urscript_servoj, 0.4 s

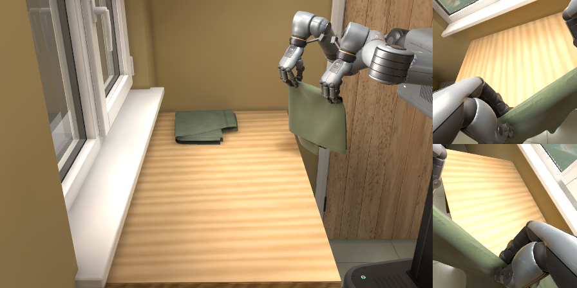R joints 15 58 8 134 73 -109 19, 439 -296 291, -28 -12 -95, 87 40 -30, 3, tips 17 31 124, 24 50 125, 6 50 125, -13 49 121. L joints 99 28 -73 123 85 -98 140, 364 -130 290, -24 -17 -96, -88 -39 29, 3, tips 14 -33 124, 24 -53 124, 6 -52 126, -13 -50 121. Torso joints 693. Base. Camera 1008 1294 880, -15 -88 -45, -98 17 -2
servoj([0.2543, 1.0058, 0.1352, 2.3349, 1.2814, -1.8980, 0.3314]) # right
rq_move(247) # right
set_thumb([0.017, 0.031, 0.124]) # right
set_index([0.024, 0.050, 0.125]) # right
set_middle([0.006, 0.050, 0.125]) # right
set_ring([-0.013, 0.049, 0.121]) # right
servoj([1.7220, 0.4858, -1.2815, 2.1501, 1.4755, -1.7122, 2.4462]) # left
rq_move(246) # left
set_thumb([0.014, -0.033, 0.124]) # left
set_index([0.024, -0.053, 0.124]) # left
set_middle([0.006, -0.052, 0.126]) # left
set_ring([-0.013, -0.050, 0.121]) # left
set_torso([0.693])
set_base([0.000, 0.000, 0.0000])

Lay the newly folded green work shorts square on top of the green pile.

servoj([0.2755, 1.0079, 0.1073, 2.3071, 1.2750, -1.8909, 0.3248]) # right
rq_move(255) # right
set_thumb([0.022, 0.072, 0.105]) # right
set_index([0.022, 0.026, 0.113]) # right
set_middle([0.006, 0.039, 0.118]) # right
set_ring([-0.012, 0.048, 0.121]) # right
servoj([1.7147, 0.4897, -1.2873, 2.1336, 1.4702, -1.7038, 2.4241]) # left
rq_move(255) # left
set_thumb([0.021, -0.072, 0.105]) # left
set_index([0.022, -0.033, 0.114]) # left
set_middle([0.006, -0.036, 0.118]) # left
set_ring([-0.013, -0.048, 0.121]) # left
set_base([0.019, 0.000, -0.0001])
